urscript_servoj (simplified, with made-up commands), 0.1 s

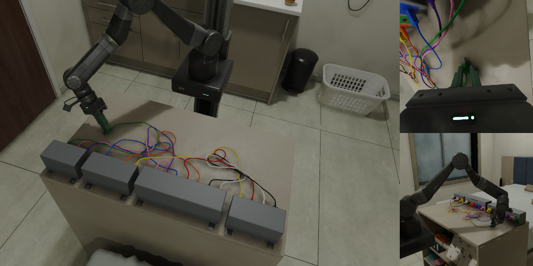R joints 33 58 65 32 69 -31, 563 -261 873, 15 49 -86, -24 -82 -52, 16. Torso joints 487. Base. Camera 1232 287 1739, -66 -15 -74, -30 95 7
servoj([0.5750, 1.0198, 1.1351, 0.5560, 1.2101, -0.5460])
rq_move(219)
set_torso([0.487])
set_base([0.000, 0.000, 0.0000])

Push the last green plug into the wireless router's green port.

servoj([0.5021, 0.9616, 1.2048, 0.4081, 1.0909, -0.4248])
rq_move(210)
